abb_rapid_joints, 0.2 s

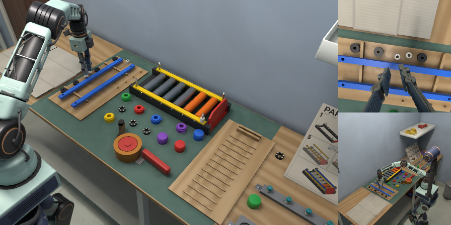R joints -19 56 23 65 -21 63 109, 573 326 87, -1 -1 -100, 92 40 -1, 25. Torso joints 371. Base. Camera -100 -663 924, 57 42 -70, 61 -79 2
MoveAbsJ [-19.2,56.4,22.7,64.7,-21.3,63.3,108.9], vmax, fine, tool0;
g_MoveTo 24.6;
Set_torso [370.6];
Set_base [0.0,0.0,0.0];

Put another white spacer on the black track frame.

MoveAbsJ [-22.1,59.2,22.1,59.5,-21.0,64.8,110.5], vmax, fine, tool0;
Set_base [0.0,-0.1,0.0];
